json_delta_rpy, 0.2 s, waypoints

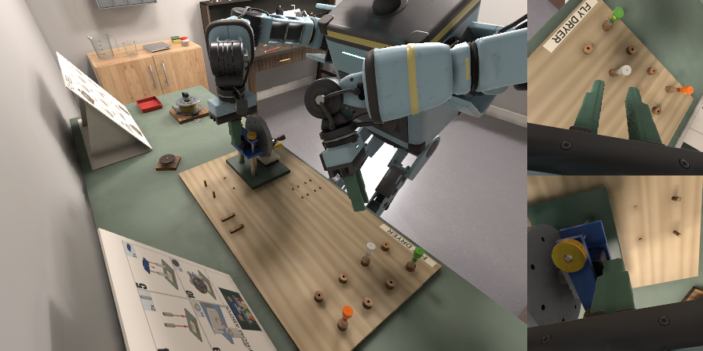R 587 -37 135, 1 0 -100, 100 1 1, 0. L 503 309 141, -1 56 -83, 86 43 28, 25. Base. Camera 856 522 522, -41 -65 -64, -83 55 -3

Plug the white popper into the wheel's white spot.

{"right": {"position": {"x": -0.5, "y": 0.0, "z": 0.1}, "rotation": {"roll": 0.0, "pitch": 0.1, "yaw": 0.0}}, "left": {"position": {"x": 12.9, "y": 42.0, "z": -6.7}, "rotation": {"roll": 4.2, "pitch": 11.1, "yaw": -5.1}}, "base": {"forward": 0.2, "left": 0.0, "turn_left": 0.0}}
